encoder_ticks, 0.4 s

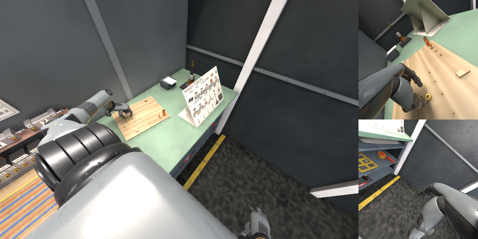R joints -48 17 -27 123 -22 -39 29, 287 -200 833, 0 1 -100, 100 0 0, 96, tips 17 -13 122, 29 106 123, 6 107 125, -18 107 121. L joints -17 62 12 54 108 -52 -71, 301 717 857, 0 0 -100, -99 14 0, 14, tips 17 -25 124, 25 -67 125, 6 -44 75, -13 -40 67. Torso joints 796. Base. Head 40 52. Camera 108 48 1544, 48 40 -78, 64 -77 0
1504,2238,1737,3447,1803,1607,2382,96,17,-13,122,29,106,123,6,107,125,-18,107,121,1858,2754,2180,2668,3278,1454,1245,14,17,-25,124,25,-67,125,6,-44,75,-13,-40,67,796,0,0,2048,2503,2635

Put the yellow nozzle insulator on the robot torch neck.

1504,2238,1737,3447,1803,1607,2382,96,17,-13,122,29,106,124,6,107,125,-18,107,121,1896,2726,2175,2607,3269,1447,1195,13,17,-25,124,26,-67,125,6,-44,74,-13,-40,67,796,0,0,2048,2503,2635
